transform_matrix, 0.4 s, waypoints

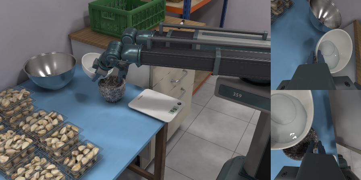R 203 -725 86, -4 -25 -97, -97 25 -2, 14. L 324 -782 138, -15 -64 -75, -80 -37 48, 12. Camera 1052 -56 746, -68 -47 -56, -57 82 -1
right matrix: -0.244 -0.969 -0.043 0.203 -0.935 0.247 -0.254 -0.725 0.257 -0.022 -0.966 0.086; gripper: 0.014
left matrix: 0.583 -0.798 -0.154 0.324 -0.672 -0.367 -0.643 -0.782 0.457 0.478 -0.750 0.138; gripper: 0.012

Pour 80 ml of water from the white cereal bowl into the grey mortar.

right matrix: -0.247 -0.967 -0.061 0.202 -0.934 0.254 -0.250 -0.725 0.257 -0.005 -0.966 0.087; gripper: 0.000
left matrix: 0.560 -0.811 -0.171 0.325 -0.678 -0.330 -0.656 -0.782 0.476 0.483 -0.735 0.141; gripper: 0.000
